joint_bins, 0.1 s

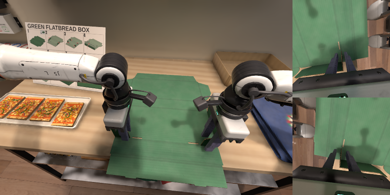R joints 90 49 -92 122 -91 88 -18, 377 -182 37, 0 0 -100, 100 1 0, 40. L joints 97 33 -99 116 -88 82 -9, 381 99 40, 0 0 -100, -100 3 0, 26. Torso joints 334. Base. Head 5 45. Camera 151 7 455, 70 6 -71, 9 -100 0

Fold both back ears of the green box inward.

137 127 129 124 137 132 143 80 133 128 133 122 136 134 143 80 129 128 128 128 128 128
